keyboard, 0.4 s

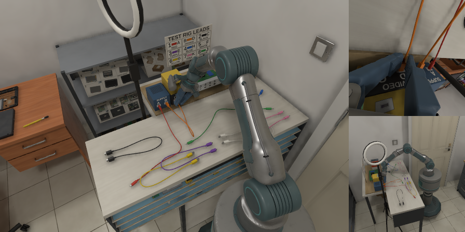R -32 825 867, -45 89 -5, -80 -43 -41, 11. Base. Camera 873, -4 73 68, 100 6 0

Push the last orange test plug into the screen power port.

> x5
